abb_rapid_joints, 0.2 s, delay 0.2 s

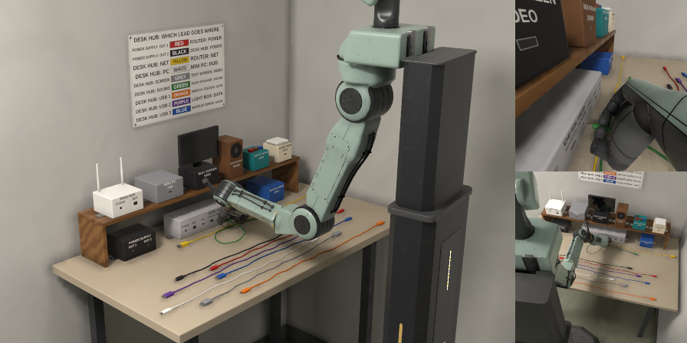R joints 6 17 79 -44 -70 111, 696 -199 803, 55 -12 -83, -16 -99 3, 0, tips 23 43 128, 25 67 131, 8 55 75, -14 51 67. Torso joints 644. Base. Camera -765 1601 1760, 56 -76 -32, -80 -59 0
MoveAbsJ [5.6,16.6,79.2,-43.9,-69.9,110.7], vmax, fine, tool0;
g_MoveTo 0.0;
Set_thumb [23.0,42.9,128.1];
Set_index [24.6,66.5,131.1];
Set_middle [8.2,54.7,74.9];
Set_ring [-13.7,51.5,67.0];
Set_torso [644.4];
Set_base [0.0,0.0,0.0];

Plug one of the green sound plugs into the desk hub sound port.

MoveAbsJ [5.6,16.9,78.4,-44.0,-69.5,111.0], vmax, fine, tool0;
Set_thumb [25.0,52.9,124.0];
Set_index [26.7,55.7,124.4];
Set_middle [8.2,54.6,75.0];
Set_ring [-13.8,51.5,67.1];
